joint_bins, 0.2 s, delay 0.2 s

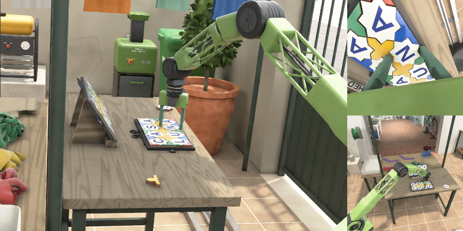R joints 13 55 73 0 52 49, 1018 -214 27, 0 0 -100, -88 -47 0, 73. Torso joints 617. Base. Camera -202 1450 699, 56 -77 -29, -79 -61 9

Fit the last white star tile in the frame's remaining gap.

128 126 128 128 130 128 204 128 128 128 128
